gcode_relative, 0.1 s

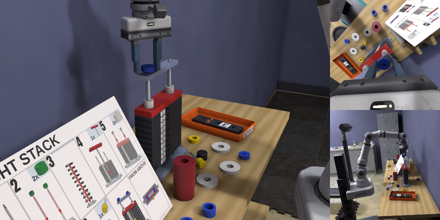R 566 -27 1133, 0 0 -100, 77 64 0, 42. Camera 347 801 1378, 19 -90 -39, -98 -21 0

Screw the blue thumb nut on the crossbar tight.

G91 G1 X0.4 Y0.4 Z0.3 A0.0 B0.3 C12.2 S42.4
